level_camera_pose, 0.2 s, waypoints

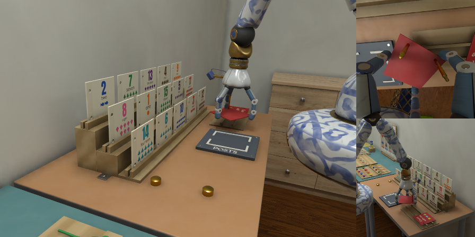R 195 242 822, -1 100 0, 83 1 56, 112, tips 0 -65 147, 56 30 147, -56 30 147. Base. Camera 301, 1 31 95, 100 -5 0
R549560455499600500583501556112t500500500i500500500m500500500 B500500500

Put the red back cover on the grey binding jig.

R547560450499600500555501583097t500502500i491498501m509497501
